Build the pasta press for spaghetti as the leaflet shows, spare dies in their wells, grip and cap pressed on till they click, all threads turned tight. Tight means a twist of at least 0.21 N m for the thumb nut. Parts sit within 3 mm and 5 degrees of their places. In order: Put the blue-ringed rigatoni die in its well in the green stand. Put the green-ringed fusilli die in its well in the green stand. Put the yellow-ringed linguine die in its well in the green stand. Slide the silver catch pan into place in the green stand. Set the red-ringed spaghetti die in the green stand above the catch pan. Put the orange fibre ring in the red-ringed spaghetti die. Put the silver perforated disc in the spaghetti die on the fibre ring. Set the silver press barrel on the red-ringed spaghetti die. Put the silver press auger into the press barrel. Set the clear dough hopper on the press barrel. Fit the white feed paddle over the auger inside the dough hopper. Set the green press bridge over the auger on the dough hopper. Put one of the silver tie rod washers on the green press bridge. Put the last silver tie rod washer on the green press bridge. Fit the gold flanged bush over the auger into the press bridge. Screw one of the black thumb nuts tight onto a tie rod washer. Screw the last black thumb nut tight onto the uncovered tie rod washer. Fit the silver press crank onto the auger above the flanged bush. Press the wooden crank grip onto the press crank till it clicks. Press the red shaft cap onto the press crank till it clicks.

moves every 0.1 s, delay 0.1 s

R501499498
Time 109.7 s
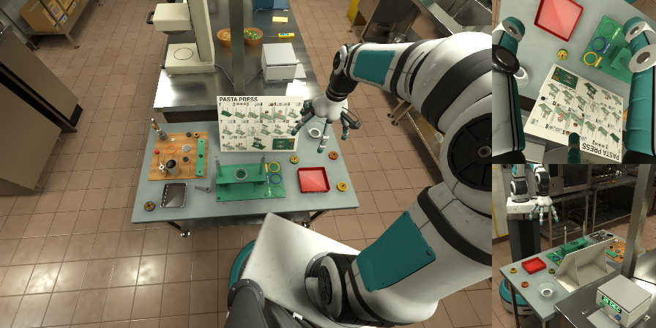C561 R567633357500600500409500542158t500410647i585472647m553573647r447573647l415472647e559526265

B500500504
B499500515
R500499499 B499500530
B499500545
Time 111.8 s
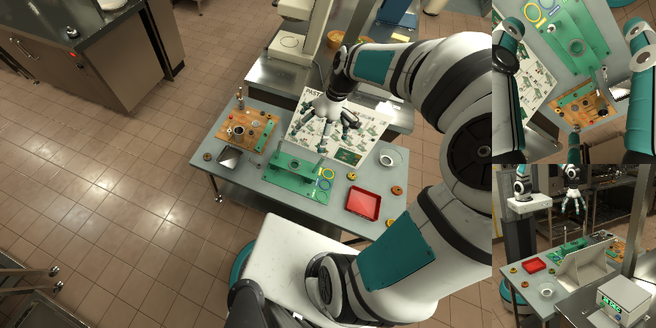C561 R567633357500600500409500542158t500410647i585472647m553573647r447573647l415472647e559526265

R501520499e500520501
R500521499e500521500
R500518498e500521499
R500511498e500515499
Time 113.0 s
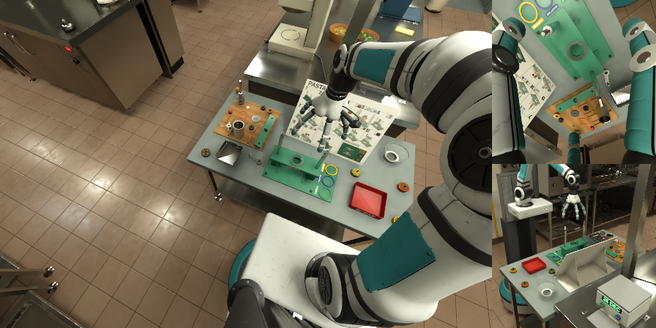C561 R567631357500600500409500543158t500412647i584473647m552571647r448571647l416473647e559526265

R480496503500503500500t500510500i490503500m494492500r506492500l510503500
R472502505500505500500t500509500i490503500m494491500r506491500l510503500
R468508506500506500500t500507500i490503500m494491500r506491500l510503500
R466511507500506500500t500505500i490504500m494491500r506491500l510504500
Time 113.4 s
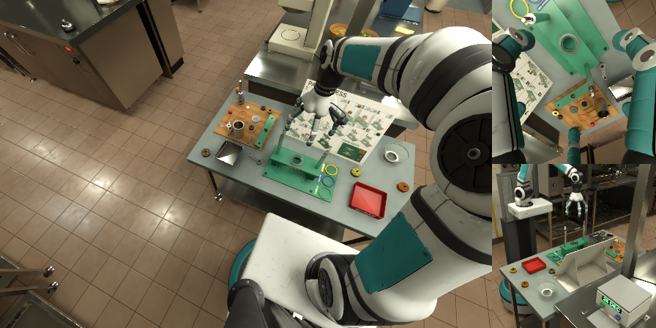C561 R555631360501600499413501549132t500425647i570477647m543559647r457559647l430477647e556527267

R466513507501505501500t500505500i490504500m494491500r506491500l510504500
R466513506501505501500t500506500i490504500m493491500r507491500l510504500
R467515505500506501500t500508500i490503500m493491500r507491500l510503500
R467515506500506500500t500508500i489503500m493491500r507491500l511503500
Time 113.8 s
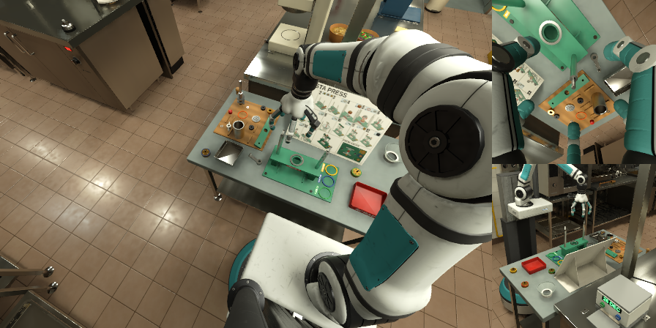C561 R542636363500600500416501555113t500431647i560481647m537550647r463550647l440481647e553528271

R467516507501506500500t500509500i489503500m493491500r507491500l511503500
R467517506501505501500t500509500i489503500m493491500r507491500l511503500
R468517505500505501500t500509500i489504500m493491500r507491500l511504500
R468517506500505501500t500509500i489504500m493491500r507491500l511504500
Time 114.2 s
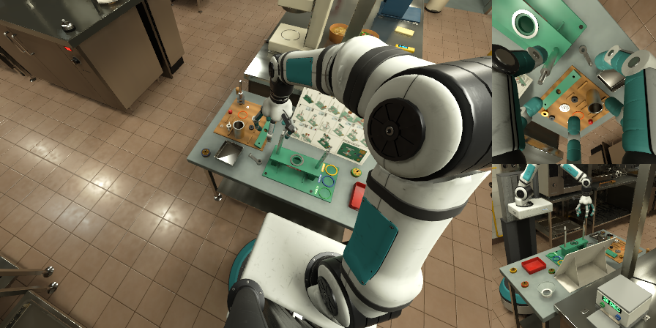C561 R528644366500600500421501562088t500442647i547485647m529540647r471540647l453485647e548532278

R468518506501505500500t500509500i495502500m497495500r503495500l505502500
R468518506501506500500t500510500i495502500m497496500r503496500l505502500
R468518506500506501500t500511500
R469518506500505501500t500503499i494502498m496495498r504495498l506502498
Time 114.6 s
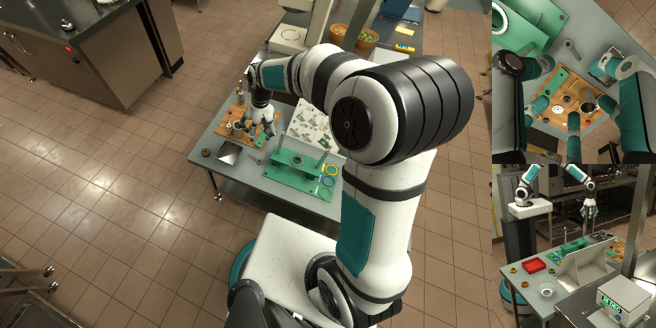C561 R514652370501600500427501568069t500454647i539488647m524533647r476533647l461488647e542537285

R469519506501505500500t500511496i483505494m490486494r510486494l517505494
R469519505501505500500t500503500i500499500m501500500r499500500l500499500
R469519505500505501500t500505499i496501499m498497499r502497499l504501499
R469519506500505501500t500499502i508497503m505507503r495507503l492497503
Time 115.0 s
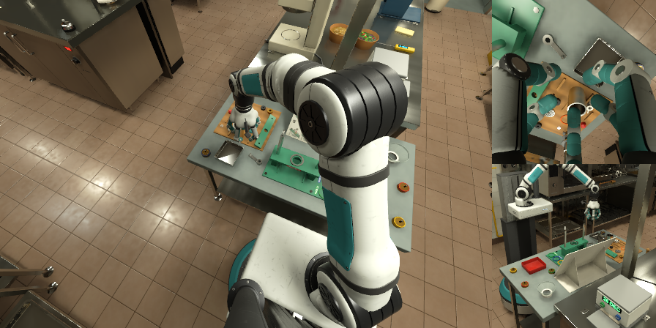C561 R500661373501600500432501574052t500462646i531490645m519526645r481526645l469490645e535543292

R470520506501505501500t500499501
R470520505501505500500
R470520505500505500500
R470521506500505501500
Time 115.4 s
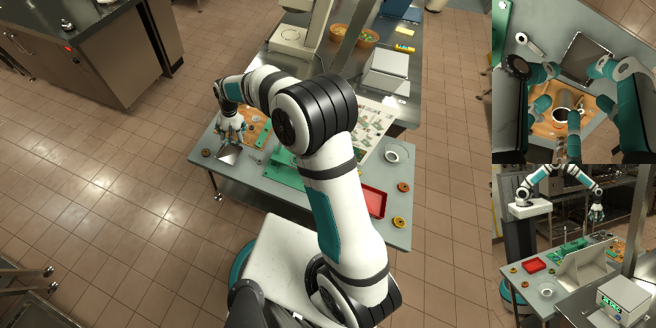C561 R487670376501600500438501579061t500461647i536488647m522531647r478531647l464488647e527552298

R470521506501505501500i501500500l499500500
R471521505501505500500
R471522505501505500500
R471523505500505501500
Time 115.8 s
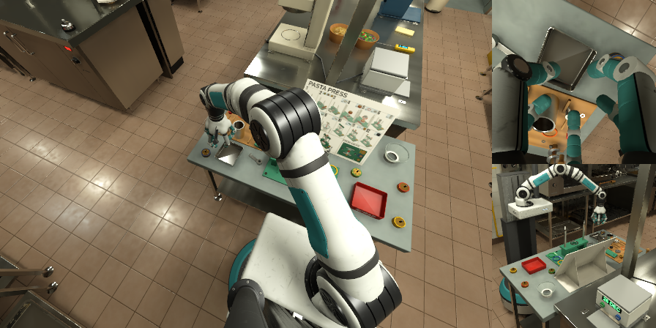C561 R473681380501600500445501584061t500461647i537488647m523531647r477531647l463488647e518566305

R471523505500505501500
R472523505501505501500
R473524505501505500500
R476524504501504500500
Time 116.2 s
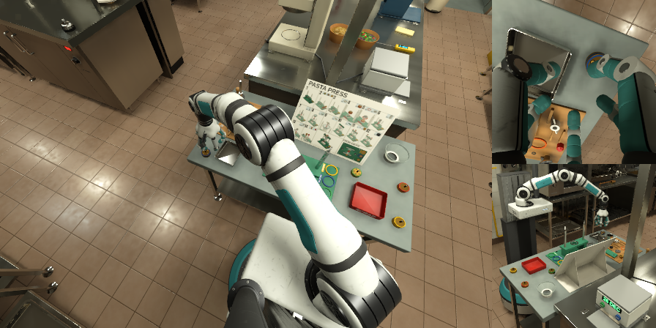C561 R462690382500600500451501587061t500461647i537488647m523531647r477531647l463488647e512576307

R478524504501503501500
R483521503500503501500
R488518502
R493514500501501501500
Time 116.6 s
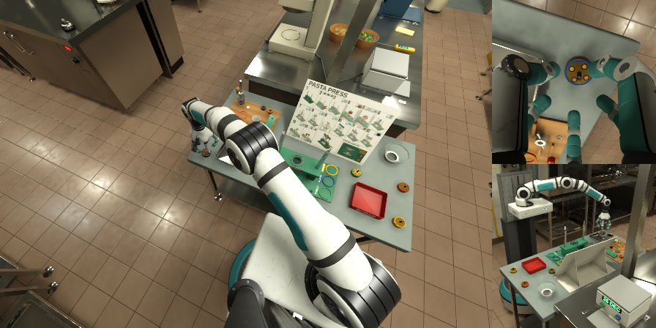C561 R453701385500600499455501590061t500461647i537488647m523531647r477531647l463488647e507594310

R496511499501501500500
hold
R500501499
hold
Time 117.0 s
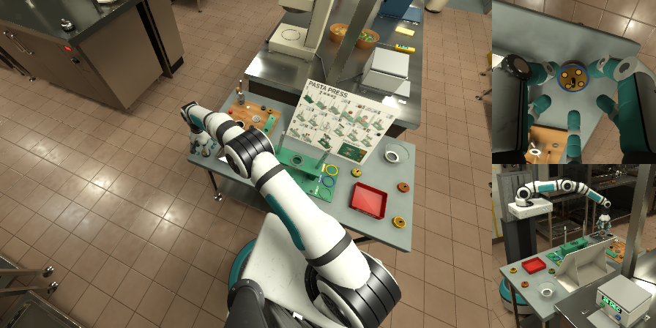C561 R451704385501600500456501590061t500461647i537488647m523531647r477531647l463488647e506598310

hold
hold
hold
R501497497
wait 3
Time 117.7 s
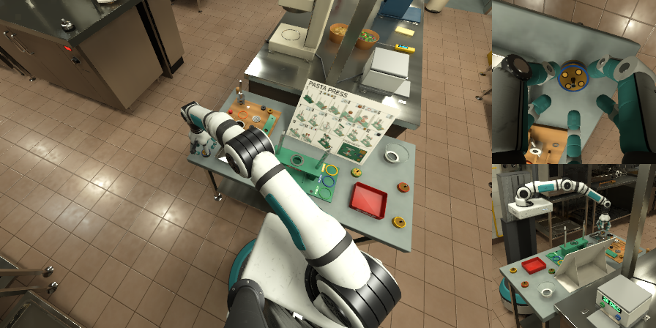C561 R451704385500600500456500590061t500461647i537488647m523531647r477531647l463488647e506597310

R501509498
R501520497
R501522497
R501515498
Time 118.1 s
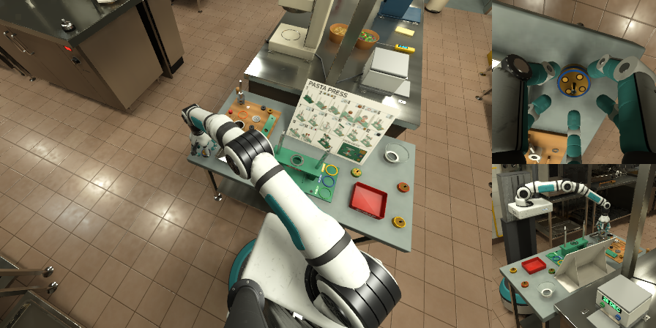C561 R452709384501600500456501590061t500461647i537488647m523531647r477531647l463488647e505600310

R501507499
hold
hold
hold
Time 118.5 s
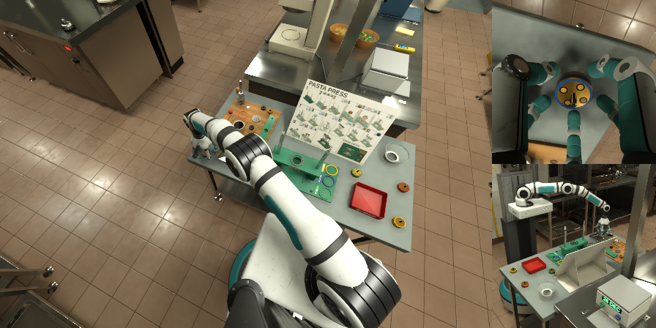C561 R452713384500600500456500590061t500461647i537488647m523531647r477531647l463488647e505603311

Rt500504500i496501500m498497500r502497500l504501500
Rt500505500i495502500m497496500r503496500l505502500
Rt500505500i495502500m497496500r503496500l505502500
Rt500505500i495502500m497496500r503496500l505502500
Rt500505500i495502500m497496500r503496500l505502500
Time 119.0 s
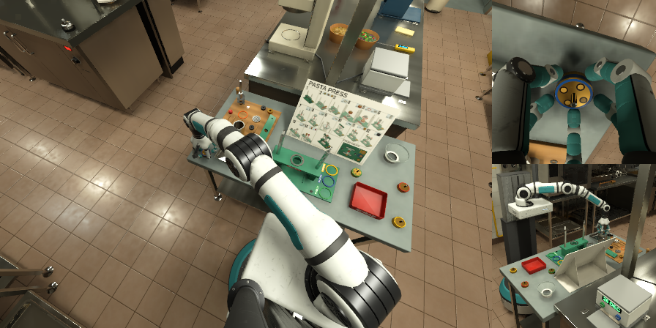C561 R452713384500600500456500590052t500466647i532490647m520528647r480527647l468490647e505603311

Rt500505500i495502500m497496500r503496500l505502500
Rt500505500i495502500m497496500r503496500l505502500
Rt500501499i498500499m499499499r501499499l502500499
Rt500504498i494502497m497495497r504495497l506502497
Rt500508496i489503495m494491495r506491495l511503495
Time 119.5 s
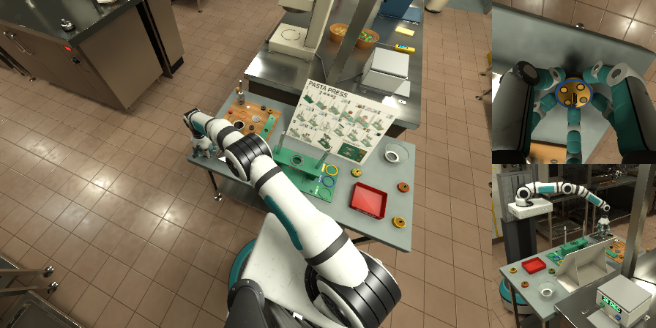C561 R452713384500600500456500590045t500469647i529491647m518525647r482525647l471491647e505603311

Rt500510496i487504494m492489494r508489494l513504494
Rm492490495r507490495
R501493498
R501483498
